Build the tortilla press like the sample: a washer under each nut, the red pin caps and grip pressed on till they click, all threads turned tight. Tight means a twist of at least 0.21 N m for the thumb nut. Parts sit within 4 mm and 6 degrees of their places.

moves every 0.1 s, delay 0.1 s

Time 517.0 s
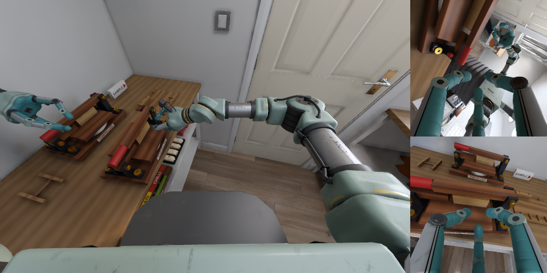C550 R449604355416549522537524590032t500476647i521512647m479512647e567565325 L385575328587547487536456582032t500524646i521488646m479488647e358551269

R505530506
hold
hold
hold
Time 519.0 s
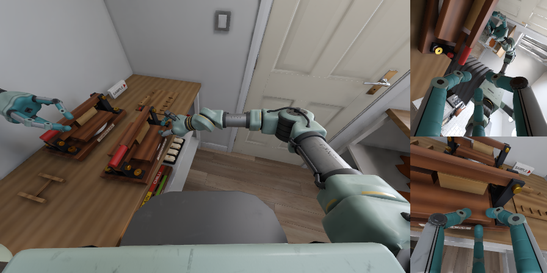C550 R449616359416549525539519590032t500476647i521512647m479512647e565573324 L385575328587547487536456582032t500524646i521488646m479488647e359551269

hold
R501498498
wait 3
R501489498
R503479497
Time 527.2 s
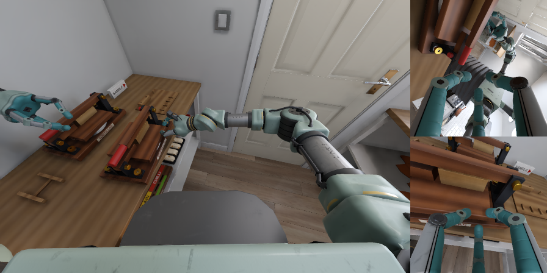C550 R451616359416548525538520590032t500476647i521512647m479512647e566572323 L385574328587547487536456582032t500524646i521488646m479488647e358551269

R492498498
R493498498
R494498499
R495498499
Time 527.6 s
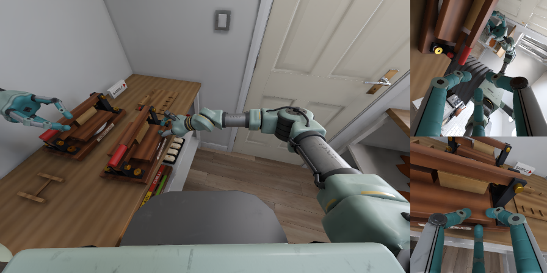C550 R448616359416548525538520591032t500476647i521512647m479512647e564573324 L385574328587547487536456582032t500524646i521488646m479488647e359551269

R496498499
R496498499
hold
hold
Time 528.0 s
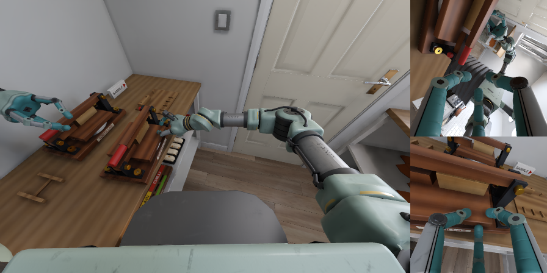C550 R447616360416548525538520590032t500476647i521512647m479512647e563573324 L385574328587547487536456582032t500524646i521488646m479488647e358551269

R499499498
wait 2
R506498497m501499500
R513496495501500501500
R520486494
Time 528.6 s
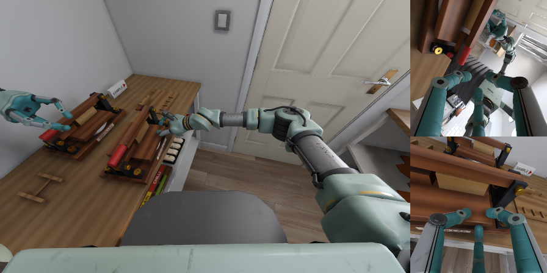C550 R446616360416548525538519590032t500476647i521512647m479512647e562573324 L385574328587547487536456582032t500524646i521488646m479488647e358551269

R524474492
R526462491
R526457490
R524459491e524468500
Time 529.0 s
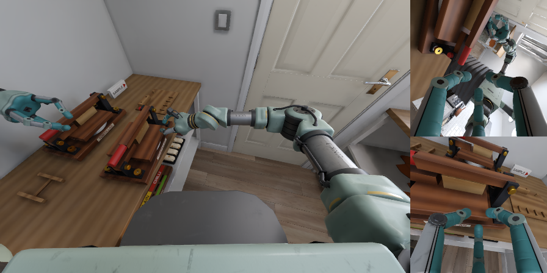C550 R453610358416548525538519591032t500476647i521512647m480512647e570570323 L385574328587547487536456582032t500524646i521488646m479488647e358551269

R520465492
R514476494
hold
hold
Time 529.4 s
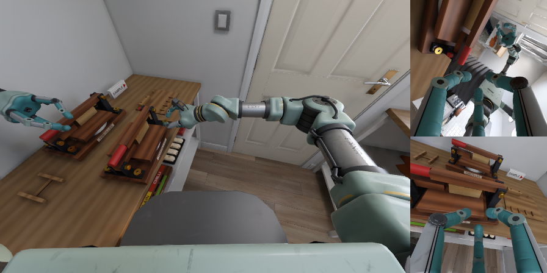C550 R459599356416548525538519591032t500476647i521512647m480512647e577562323 L385574328587547487536456582032t500524646i521488646m479488647e358551269

hold
hold
hold
hold
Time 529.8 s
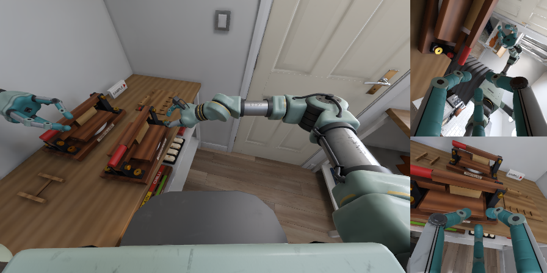C550 R460598356416548525538519591032t500476647i521512647m480512647e578561323 L385574328587547487536456582032t500524646i521488646m479488647e358551269

hold
R501499499
hold
hold
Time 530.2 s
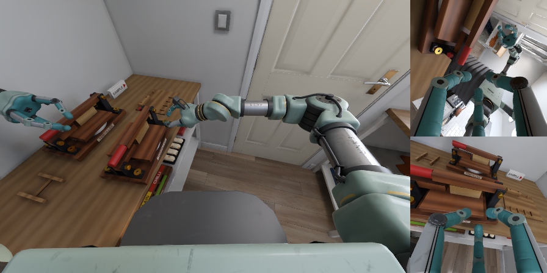C550 R460598356416548525538519591032t500476647i521512647m480512647e578561323 L385574328587547487536456582032t500524646i521488646m479488647e358551269

hold
hold
hold
hold
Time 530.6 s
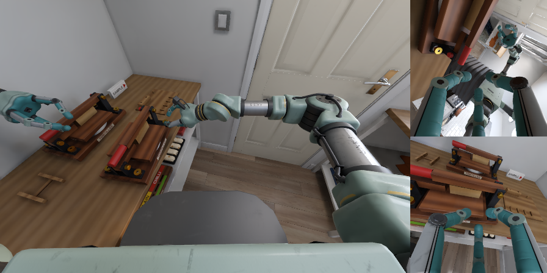C550 R460598356416548525538519591032t500476647i521512647m480512647e578561323 L385574328587547487536456582032t500524646i521488646m479488647e358551269

done
